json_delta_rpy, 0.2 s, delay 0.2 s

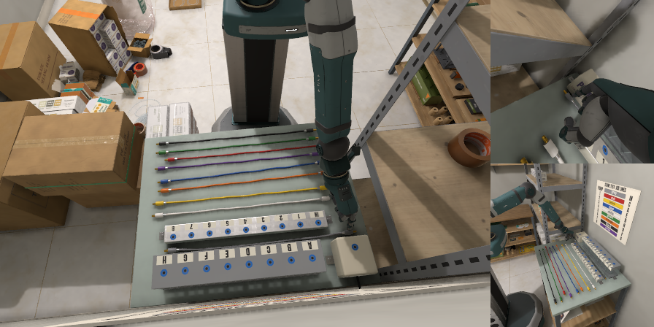R 654 241 37, 2 1 -100, 93 35 2, 32, tips 17 27 107, 21 106 124, 6 43 75. Base. Camera 884 -10 827, -44 -3 -90, -1 100 -3

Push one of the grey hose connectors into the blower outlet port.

{}
